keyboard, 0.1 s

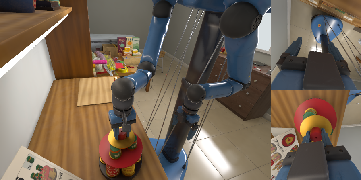R -21 457 381, 0 100 0, 93 0 38, 37. L 278 514 477, 0 100 0, -45 0 89, 94. Base. Camera 645, 4 53 85, 100 -8 0

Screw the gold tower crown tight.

R> e10 z14
